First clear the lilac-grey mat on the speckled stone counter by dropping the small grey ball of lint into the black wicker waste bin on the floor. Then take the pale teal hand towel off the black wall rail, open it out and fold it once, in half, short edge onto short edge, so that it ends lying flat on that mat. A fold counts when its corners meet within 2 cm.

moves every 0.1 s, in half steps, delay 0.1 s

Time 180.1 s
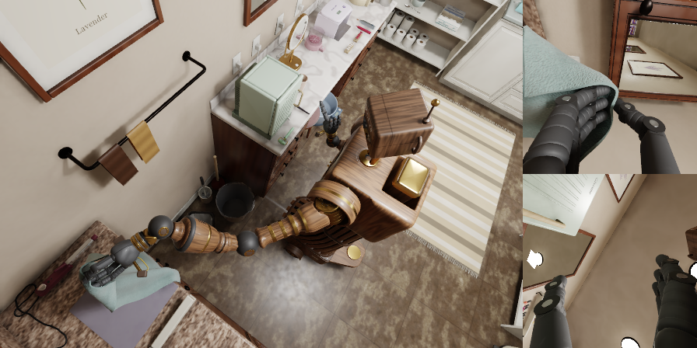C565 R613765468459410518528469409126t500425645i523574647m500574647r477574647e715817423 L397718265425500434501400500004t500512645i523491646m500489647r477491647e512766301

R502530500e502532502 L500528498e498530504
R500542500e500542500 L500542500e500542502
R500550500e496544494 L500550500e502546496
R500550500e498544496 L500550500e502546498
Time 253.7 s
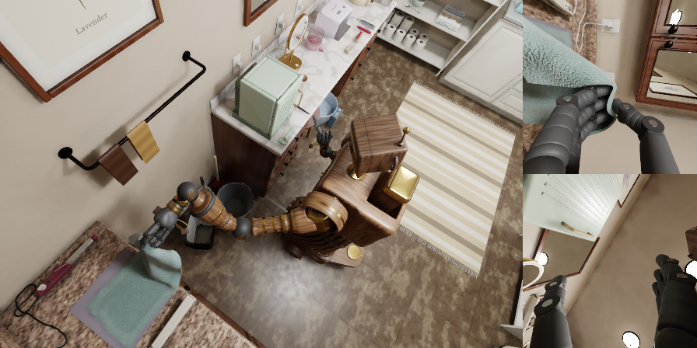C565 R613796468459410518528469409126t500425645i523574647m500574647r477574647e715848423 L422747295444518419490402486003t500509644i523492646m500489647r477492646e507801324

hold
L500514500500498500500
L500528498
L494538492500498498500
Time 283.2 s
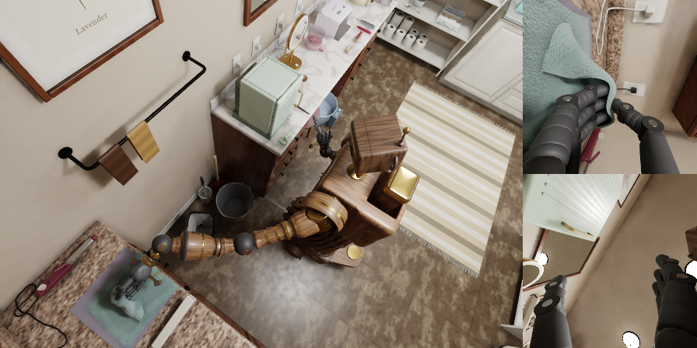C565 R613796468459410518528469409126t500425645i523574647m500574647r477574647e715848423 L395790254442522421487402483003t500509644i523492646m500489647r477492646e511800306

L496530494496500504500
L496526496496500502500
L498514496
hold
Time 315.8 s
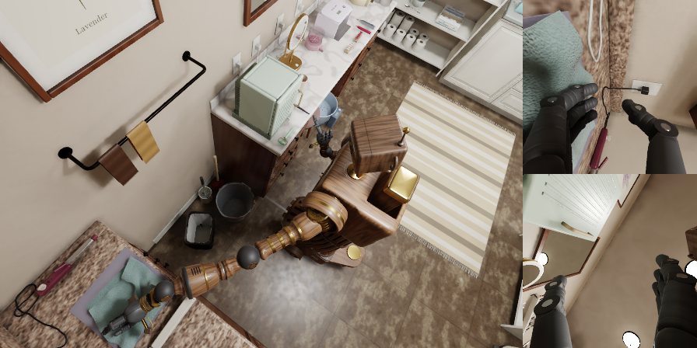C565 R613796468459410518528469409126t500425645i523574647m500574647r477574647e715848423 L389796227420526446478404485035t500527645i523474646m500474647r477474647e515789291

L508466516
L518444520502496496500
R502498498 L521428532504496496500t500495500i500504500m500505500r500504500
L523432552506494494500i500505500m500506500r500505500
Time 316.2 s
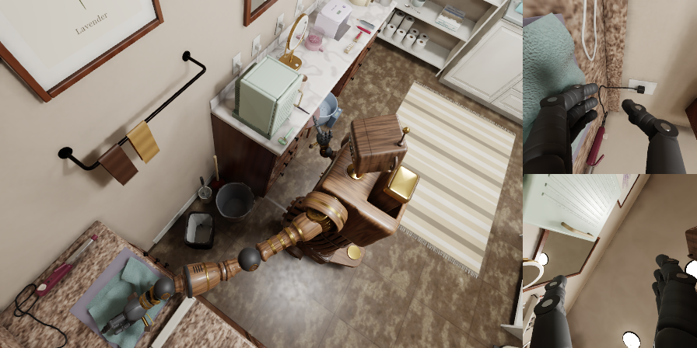C565 R613796468459410517528469409126t500425645i523574647m500574647r477574647e715848423 L392789229422528444477404484035t500527645i523474646m500474647r477474647e516791288

L525446569506494492500t500495500m500506500r500505500
L529454573506494490500t500495500i500505500m500504500r500505500
L533458573506494490500t500496499i500502500m500503499r500502500
R502500500 L535460575506494492500t500487495i500506498m500507497r500506498
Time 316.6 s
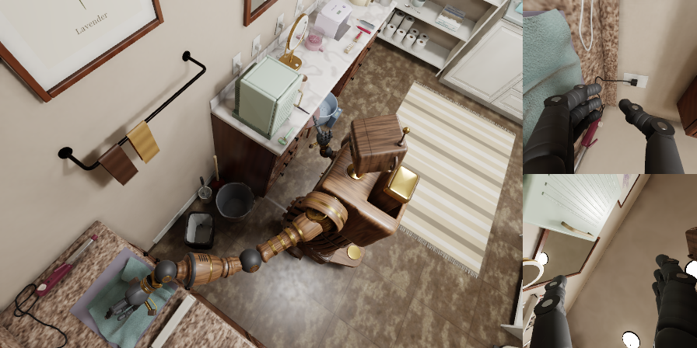C565 R613796468459410518528469409126t500425645i523574647m500574647r477574647e715848423 L397777242426535442472406479024t500522645i523479646m500481647r477480647e517793288

L535464577506494494500t500497499i500501500m500502499r500502500
L535468577506494494500t500490497i500505499m500505499r500505499
L535472575506494492500t500501502i500503501m500501501r500503501
L533478579508494492500t500503501i500499500m500498501r500499500
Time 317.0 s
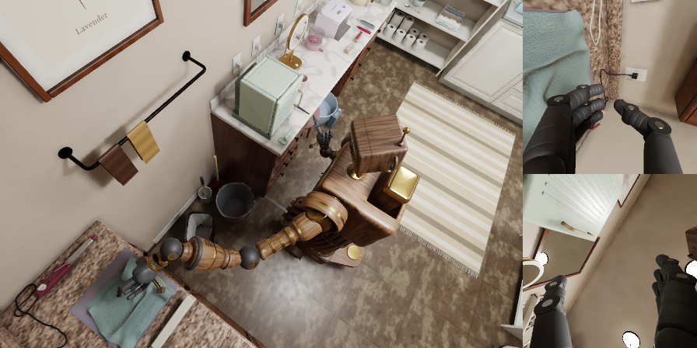C565 R613796468459410518528469409126t500425645i523574647m500574647r477574647e715848423 L405769259430541441469409473012t500514643i523483646m500485645r477484646e515794292

L532484583508494492500t500492498i500505499m500504499r500505499
L532492585508494490500t500501502i500501501m500501501r500501501
R500498500 L533494583508494490500t500494498i500504499m500503499r500504499
L531496583508496490500t500505502i500500501m500499501r500499501
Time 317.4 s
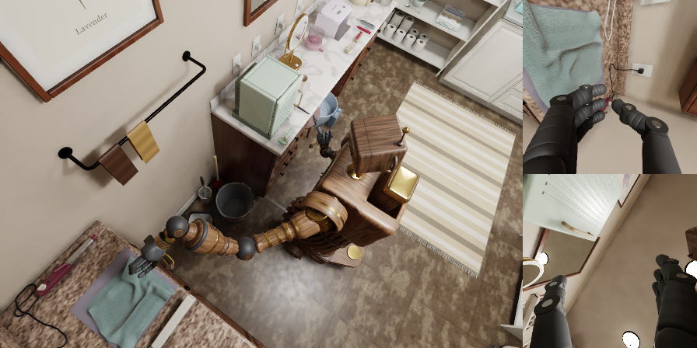C565 R614796468459410518528469409126t500425645i523574647m500574647r477574647e716848422 L412766277436549441464413467006t500511643i523486646m500487646r477487646e511796302

R498500500 L527498576508496492500
R500500500 L523498560508494492500i500499501
L517498542506494494500t500502501
L510498524
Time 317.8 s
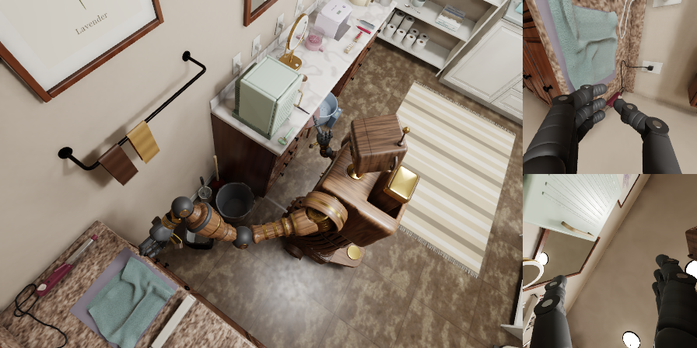C565 R613796468459410518528469409126t500425645i523574647m500574647r477574647e715848422 L418765294441556442460417460011t500515644i523486647m500486646r477487647e508797314

L502500508500500498500
hold
hold
L502498500
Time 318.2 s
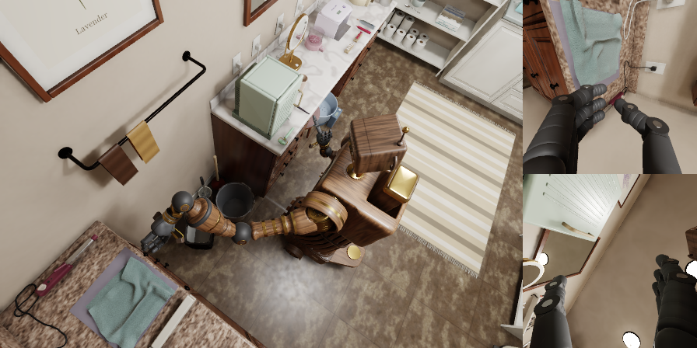C565 R613796469459410518528469409126t500425645i523574647m500574647r477574647e715848423 L419766296443558442459418459012t500516645i523486647m500486646r477486647e507797317

R500500500
R500500500 L492504498t500508500i500492500m500492500r500491500
L486506482498502502500t500517500i500483500m500483500r500483500
L481508470496506504500t500524500i500476500m500476500r500477500
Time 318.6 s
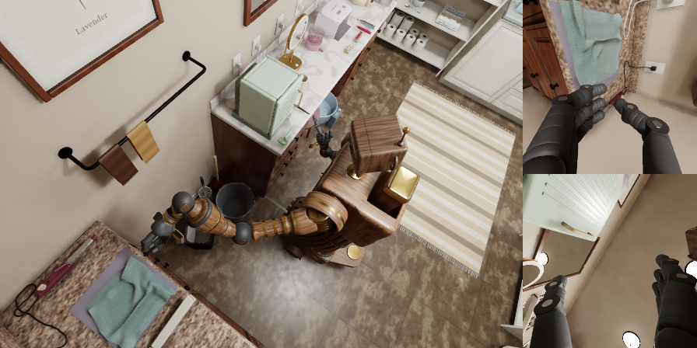C565 R613796468459410518528469409126t500425645i523574647m500574647r477574647e715848423 L419766296443558442459418459014t500517645i523485647m500485647r477485647e507797317

L475510463496506506500t500527500i500473500m500475500r500476500
L473510461496506506500t500528500i500473500m500473500r500473500
L473510461496508506500t500523499i500479499m500478499r500478499
L473510459496508506500t500515499m500486499r500486499
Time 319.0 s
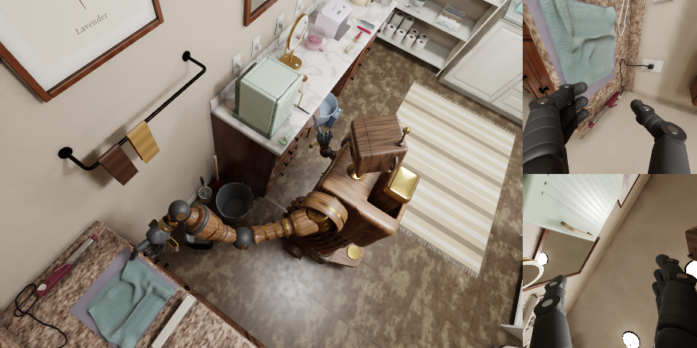C565 R613796468459410518528469409126t500425645i523574647m500574647r477574647e715848423 L413768289438554443461416463071t500545646i523455647m500456647r477456647e508797311

L473510459496508506500
L473512461496508504500m500498500
L473510463496508504500i500499500
L473510461496508506500
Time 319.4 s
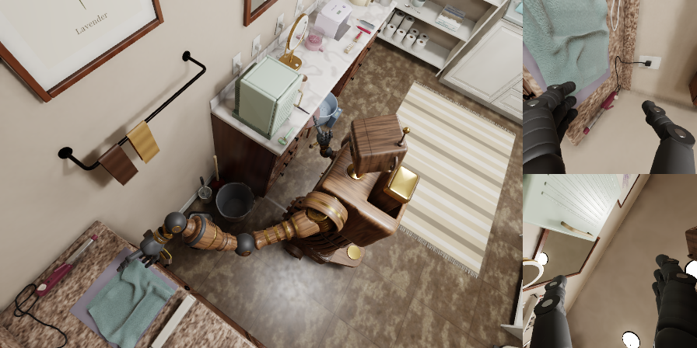C565 R613796468459410518528469409126t500425645i523574647m500574647r477574647e715848423 L407770281433550445462413468098t500558645i523443646m500442646r477443647e510797304

L475510462496508506500
L473512461496508506500
L473512461496506506500
L473514463498506506500t500508500i500492500m500493500r500492500
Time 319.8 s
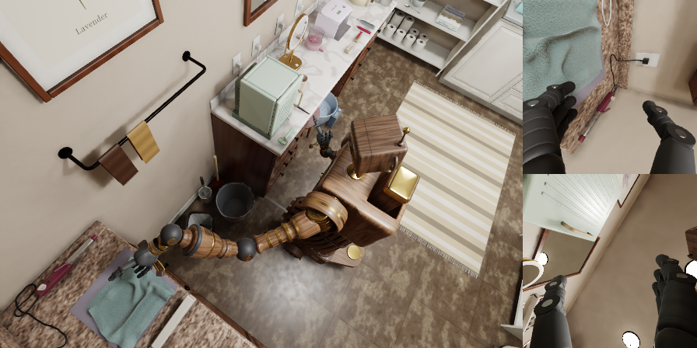C565 R613796468459410518528469409126t500425645i523574647m500574647r477574647e715848423 L401773272428545447463411473100t500559645i523442646m500442646r477442647e512796299

L475516463498508506500t500516500i500484500m500484500r500484500
L477518464496508506500m500486500
R500498500 L477520464496508504500r500492500
R498500502 L475526470496508504500
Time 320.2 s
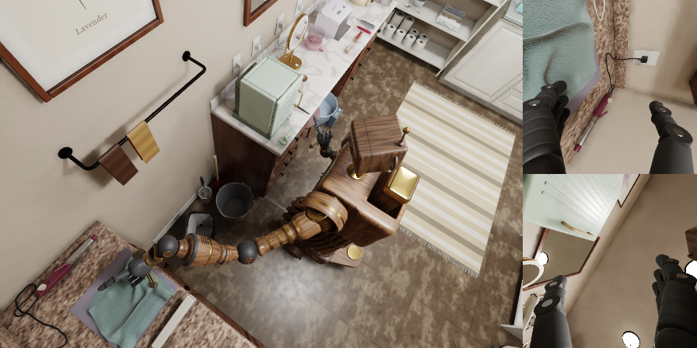C565 R614796468459410518528469409126t500425645i523574647m500574647r477574647e716848422 L395776264424541450466409477126t500572645i523428646m500428647r477428647e513795296

R496500502 L475528468498506504500
L477528466498506504500t500501500
L479528468498508504500
L480528474498508504500
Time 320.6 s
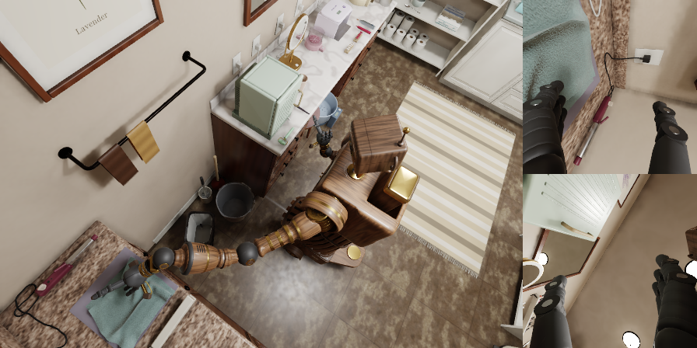C565 R613796468459410518528469409126t500425645i523574647m500574647r477574647e715848423 L389782257420538453467407481126t500575645i523426646m500426646r477426647e514794295

R500500500 L482526476498506506500
R502500500 L486518486498504504500
L494508494
hold
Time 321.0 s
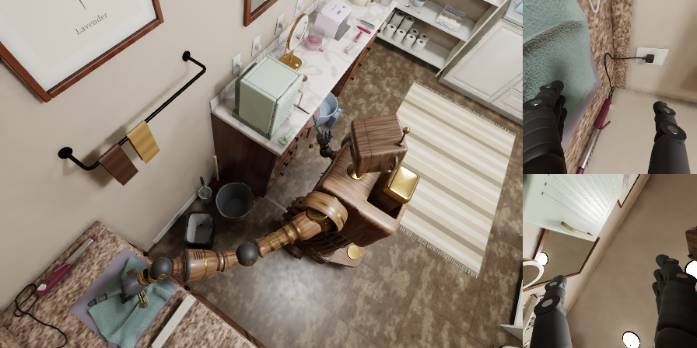C565 R613796468459410518528469409126t500425645i523574647m500574647r477574647e715848423 L385788252417535457469406484126t500576645i523426646m500426646r477426647e514793294

R500500500
L500500500
hold
L500502502
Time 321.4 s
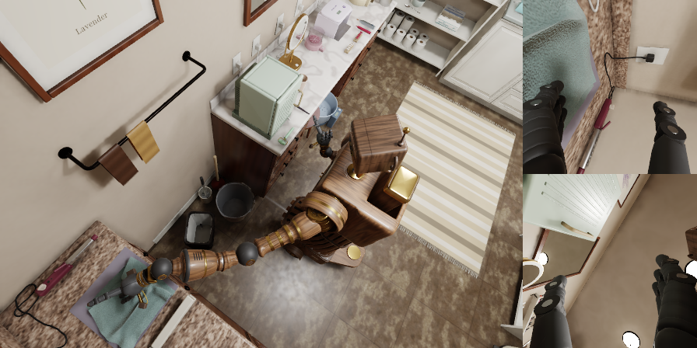C565 R613796468459410518528469409126t500425645i523574647m500574647r477574647e715848423 L385788252417535457469406484126t500576645i523426646m500426646r477426647e513793295

L500508500
L500514500
L500514500
L500508500
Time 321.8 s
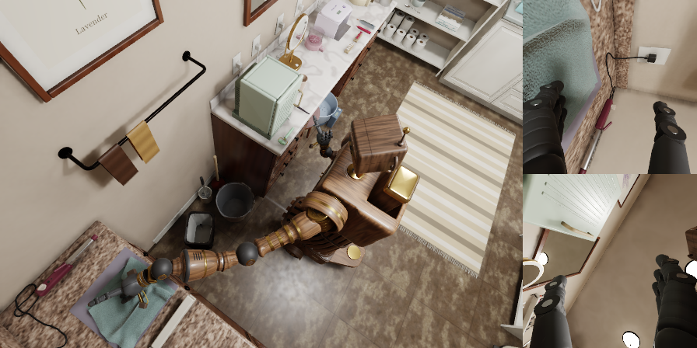C565 R613796468459410518528469409126t500425645i523574647m500574647r477574647e715848423 L385790252417535457469406484126t500576645i523426646m500426646r477426647e514794294

hold
hold
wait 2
L500504500
L500508500m500499500r500500499
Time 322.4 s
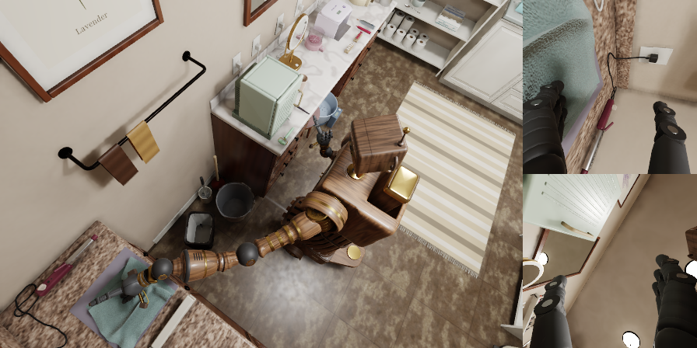C565 R613796468459410518528469409126t500425645i523574647m500574647r477574647e715848423 L385791252417535457469406484126t500576645i523426646m500426647r477426647e514794294

L496506502
L490504504i500499500
L486504506r500498499
L482504512i500498500
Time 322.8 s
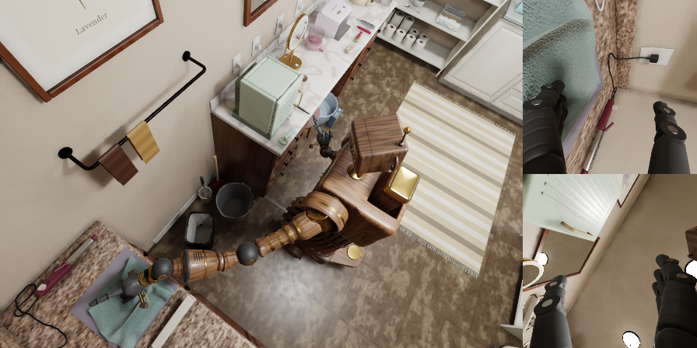C565 R613796468460410518528469409126t500425645i523574647m500574647r477574647e715848423 L385791252417535457469406484126t500576645i523427647m500427647r477427646e513794295

L482504514r500498500
L484504514m500498499
L490504510
hold
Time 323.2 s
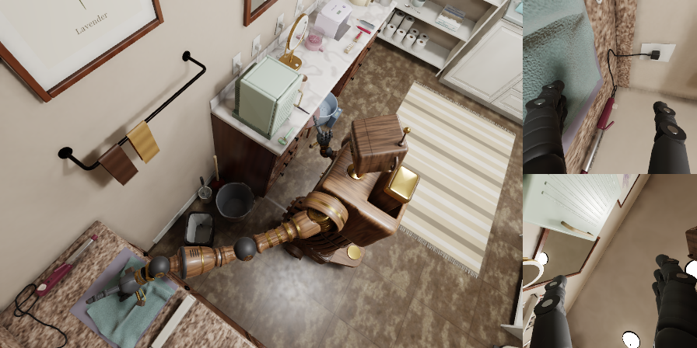C565 R613796468460410518528469409126t500425645i523574647m500574647r477574647e715848423 L382791254417535457469406484126t500576645i523426647m500427647r477426647e511790300

L496504502i500498499
hold
Lm500497499r500498499
L496504504502504502500i500498499
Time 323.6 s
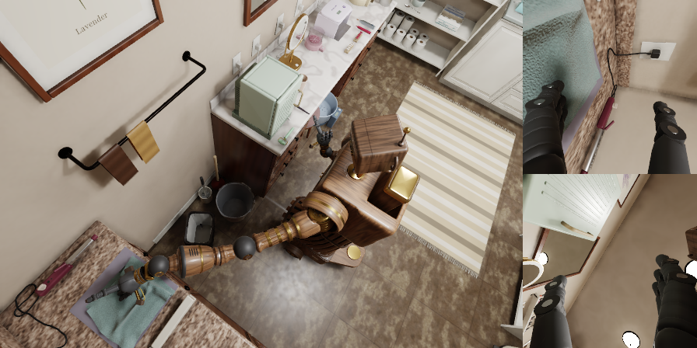C565 R613796468460410518528469409126t500425645i523574647m500574647r477574647e715848423 L381791255417535457468406485126t500576645i523426647m500427647r477427647e510790300

L494504508502506502500
L492504510502506502500r500497499
L492504512502506502500i500499499
L494504514502508502500
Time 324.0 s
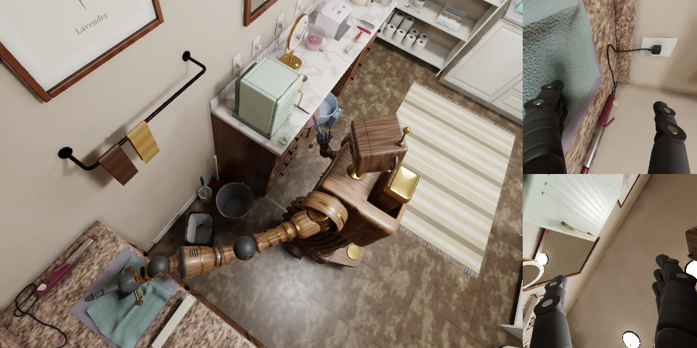C565 R613796468459410518528469409126t500425645i523574647m500574647r477574647e715848423 L380791256415535460468406486126t500576645i523426647m500426647r477427647e511790300

R498498500 L494504512502508502500
L494504510502506502500
L494504508502506500500i500498499m500498498r500497499
hold
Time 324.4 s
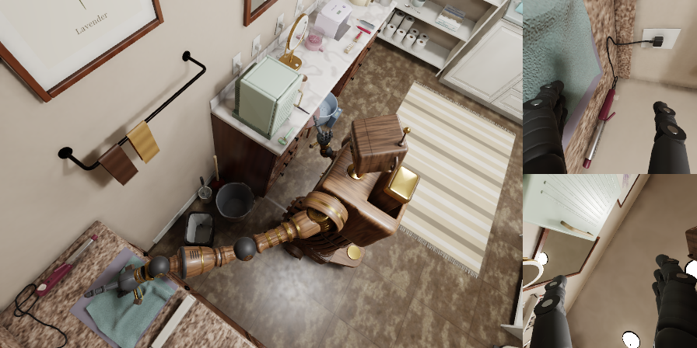C565 R614796468460410518528469409126t500425645i523574647m500574647r477574647e715848423 L379791258413534465468406488126t500576645i523426646m500426647r477427647e511791299

hold
Lm500497499r500496498
hold
L498502504
L500490504500500502500
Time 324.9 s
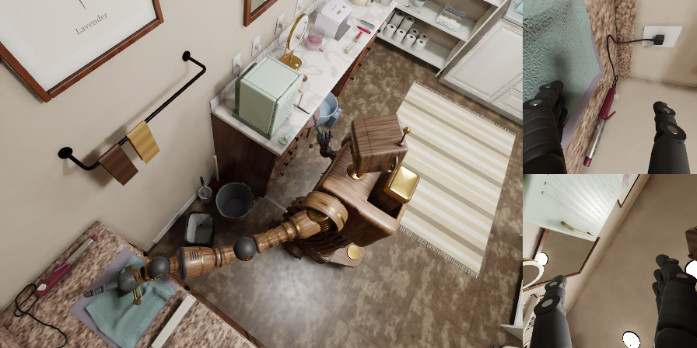C565 R613796468459410518528469409126t500425645i523574647m500574647r477574647e715848423 L379791258413535466468406488126t500576645i523426646m500426646r477426647e511790299

L504474504500496504500m500498500
R500500500 L512460510502494502500i500499500
R500500500 L520454518500494500500i500501501m500502501r500501501
L523456528500494498500r500502501
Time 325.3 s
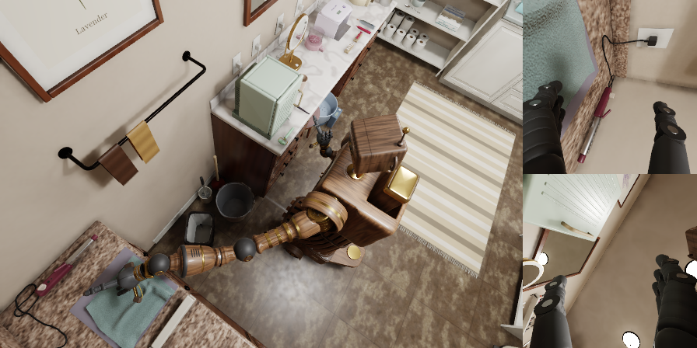C565 R613796468459410518528469409126t500425645i523574647m500574647r477574647e715848423 L381785260413534463469406486126t500576645i523424646m500424646r477423645e511791299

L525464536500492498500r500503501
L529468539500490498500
L533470539500490500500
L529476545500492500500
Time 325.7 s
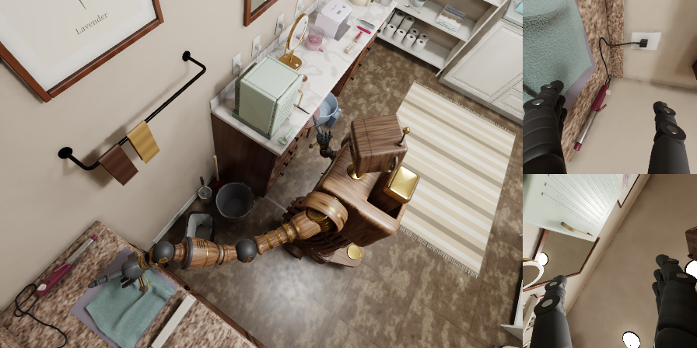C565 R613796468459410518528469409126t500425645i523574647m500574647r477574647e715848423 L387777267416535458469406485126t500576645i523426647m500426646r477426647e512795298

L525482551500492500500
L527484551500492500500
L529486549500492500500
L531486545500492500500
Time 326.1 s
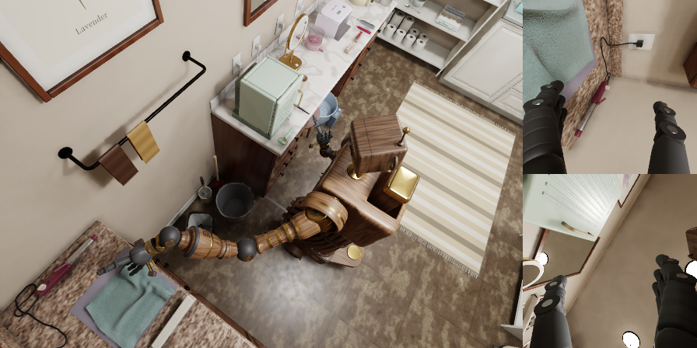C565 R613796469459410518528469409126t500425645i523574647m500574647r477574647e715848423 L393774278419535453470406483126t500576645i523426647m500426646r477426647e513799300

L531488545500492500500
L533488545500494500500
L533488543500494500500
L527490539500494500500
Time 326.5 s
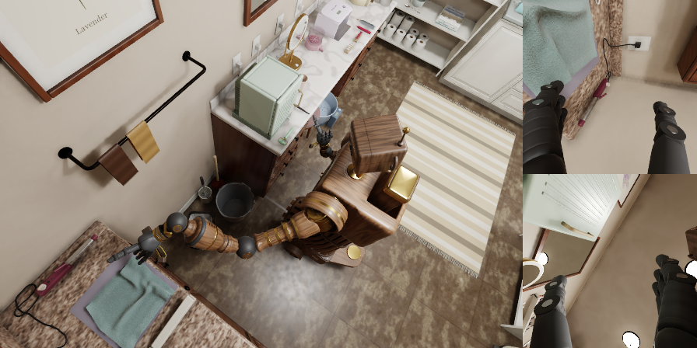C565 R613796468459410518528469409126t500425645i523574647m500574647r477574647e715848423 L400771288422534448471406481126t500576645i523426647m500426646r477426647e513803303

L521492532500494500500
L512494518
hold
hold
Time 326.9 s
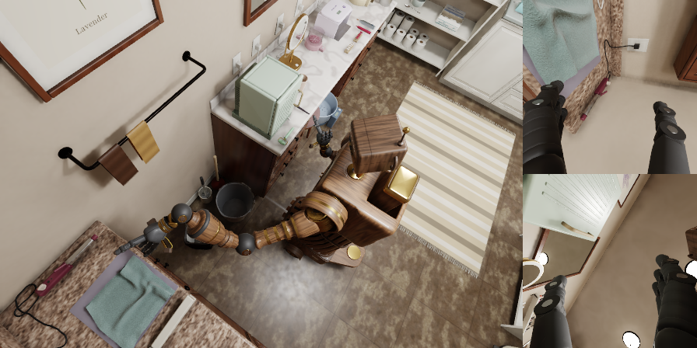C565 R613796469459410518528469409126t500425645i523574647m500574647r477574647e715848423 L404770294423534446472406480126t500576645i523426647m500426646r477426647e512805306

hold
hold
hold
hold
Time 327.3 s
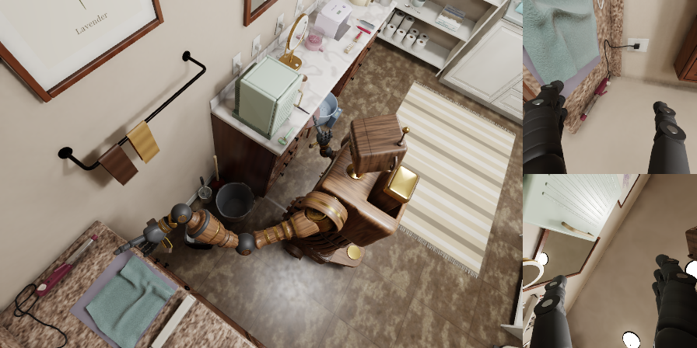C565 R613796469459410518528469409126t500425645i523574647m500574647r477574647e715848423 L404770294423535446471406481126t500576645i523426647m500426646r477426647e512805307

L500498504
L498502506
hold
L500500498
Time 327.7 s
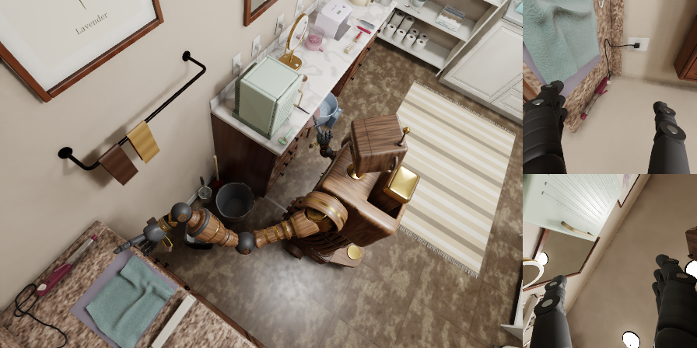C565 R613796469459410518528469409126t500425645i523574647m500574647r477574647e715848422 L404770295423535446472406480126t500576645i523426647m500426646r477426647e512805308

hold
hold
L492506490502496498500
L484516478504490496500
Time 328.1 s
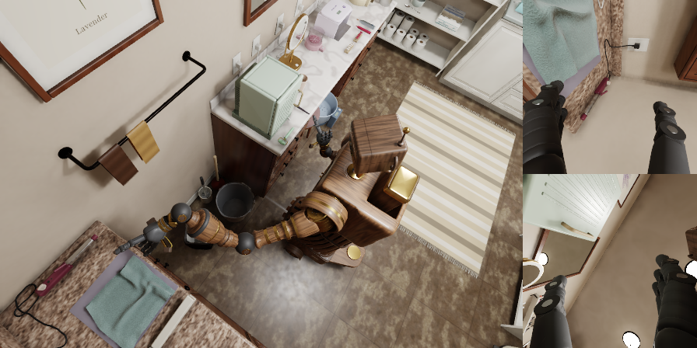C565 R613796468459410518528469409126t500425645i523574647m500574647r477574647e715848423 L404770294424535446472406480126t500576645i523426647m500426646r477426647e512805307

L477522470506488494500
L473524463506486494500
L473524461506484494500
L475528462506484494500
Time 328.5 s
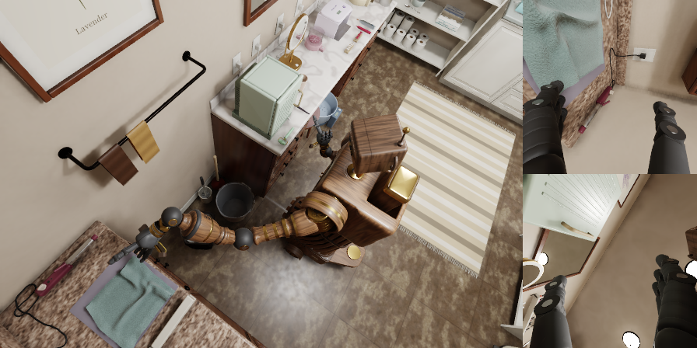C565 R613796468459410518528469409126t500425645i523574647m500574647r477574647e715848423 L398775286431540440470409473126t500576645i523426647m500426646r477426647e509801312

L477530462504486496500
L477530462504486496500
L479532462504488496500
L485532464502490498500
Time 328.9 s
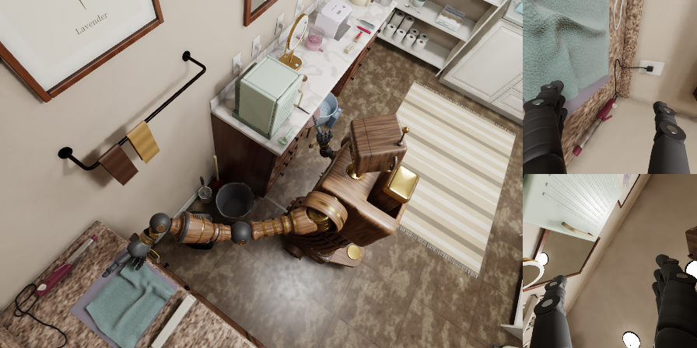C565 R613796468459410518528469409126t500425645i523574647m500574647r477574647e715848423 L393782278440545434470411466126t500576645i523426647m500426646r477426647e506793317

L487534474502490498500
L486534492502492496500
L492524500500496498500
L500514502
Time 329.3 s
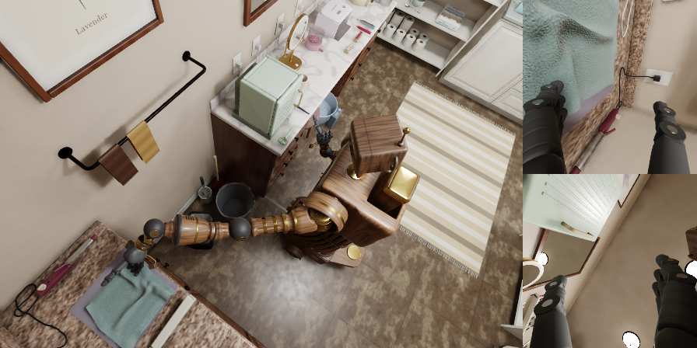C565 R613796469459410518528469409126t500425645i523574647m500574647r477574647e715848423 L390789273445547431470412463126t500576645i523426647m500426646r477426647e505786319

L502512498
L502510498
L502508500
L502508498
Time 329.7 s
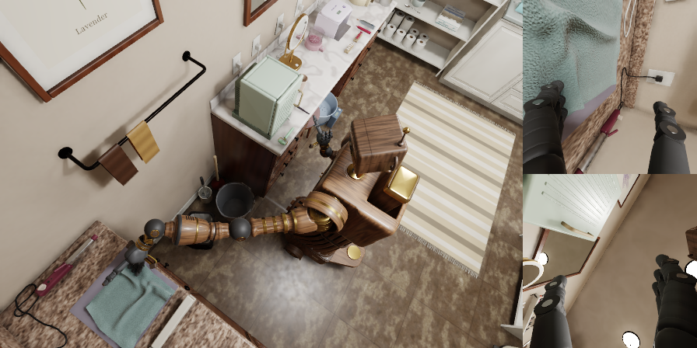C565 R613796469459410518528469409126t500425645i523574647m500574647r477574647e715848423 L390792273445547431470412463126t500576645i523426647m500426647r477427647e505787319

L504506502
L506504508r500498499
L508504512r500497499
L510504516i500497498m500497499r500496499
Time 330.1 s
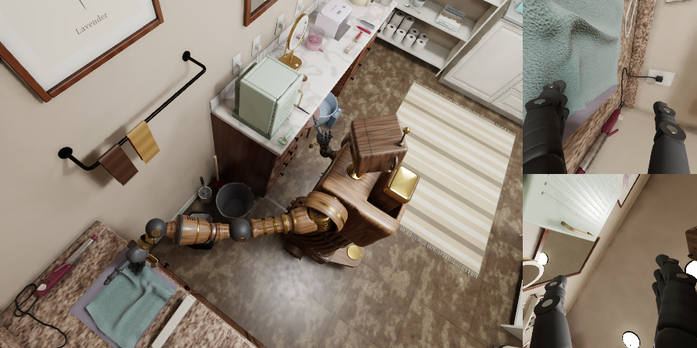C565 R613796468459410518528469409126t500425645i523574647m500574647r477574647e715848423 L391792274445547431471412464126t500576645i523429648m500429648r477429647e505790319

L510502516i500496498r500495499
L508502516i500495498m500495498r500495498
L508502516i500494498r500493498
R498500500 L508504516m500495498r500493497
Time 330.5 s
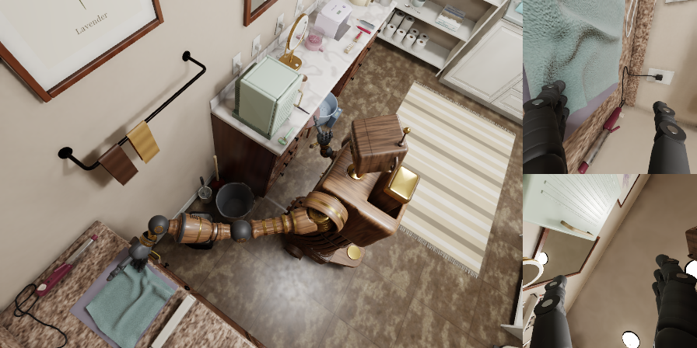C565 R614796468460410518528469409126t500425645i523574647m500574647r477574647e716848423 L393792277444546431471411464126t500576645i523428647m500428647r477429648e506794319

L506506508i500495498
R498500500 L502506502m500495498r500493497
hold
Li500496498r500493496
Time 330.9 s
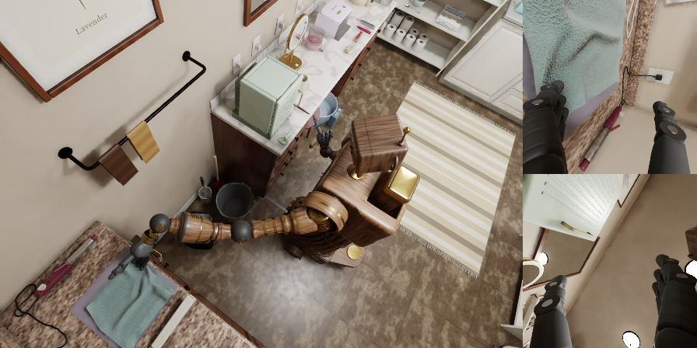C565 R613796468459410518528469409126t500425645i523574647m500574647r477574647e715848422 L394792278445547431471412463126t500576645i523426647m500426647r477427648e506795318

hold
Lr500493496
L500508508
L504508514r500493497
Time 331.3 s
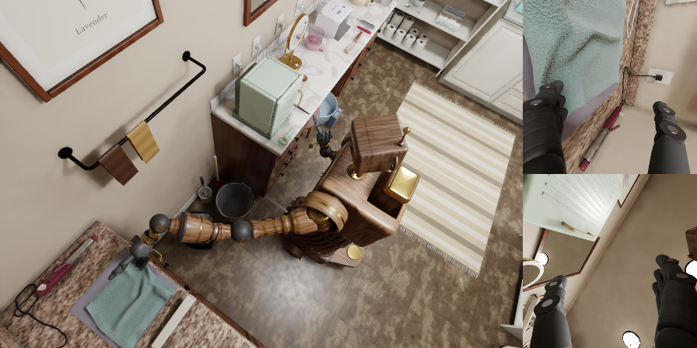C565 R613796468459410518528469409126t500425645i523574647m500574647r477574647e715848423 L394792278445547431471412463126t500576645i523426646m500426647r477427646e506795318

L504508514
L504508512i500497499
L504506512r500494498
L504506512
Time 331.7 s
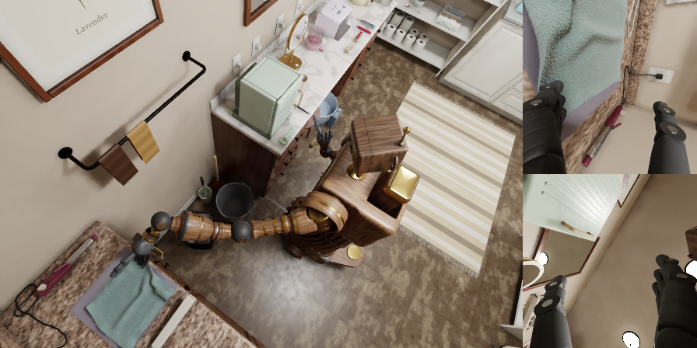C565 R613796468459410518528469409126t500425645i523574647m500574647r477574647e715848423 L395792281445547431471412463126t500576645i523426646m500426647r477425646e507797319

L504506506
L504506502i500496499
hold
L498506504r500495498
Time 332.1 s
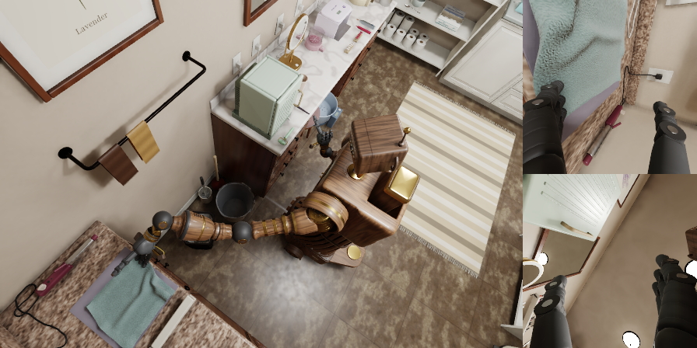C565 R613796468459410518528469409126t500425645i523574647m500574647r477574647e715848423 L396792281444547431471412463126t500576645i523426647m500426647r477425646e507798318

L498506506
hold
L498504504i500496498m500497498r500495498
L500490502
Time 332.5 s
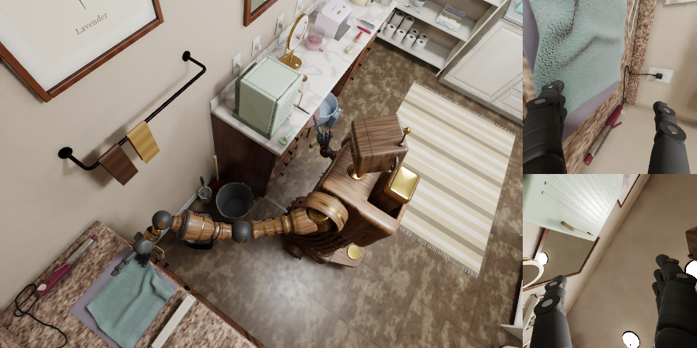C565 R613796468460410518528469409126t500425645i523574647m500574647r477574647e715848423 L396792282445547431470412464126t500576645i523426647m500426647r477426647e507798319

L504474500502502502500
L518464492m500499499
L532464481500498502500i500502500m500502501r500501500
R502498498 L542472473500494500500i500503501r500504502
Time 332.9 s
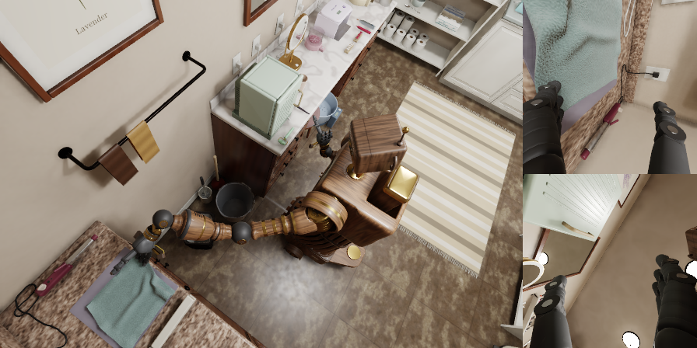C565 R613796469459410518528469409126t500425645i523574647m500574647r477574647e715848423 L398787282444547432471412464126t500576645i523423645m500424645r477421645e507798318

L544482471500494498500
L546488471500496498500m500501501r500503501
L551490469502496500500
L551492469
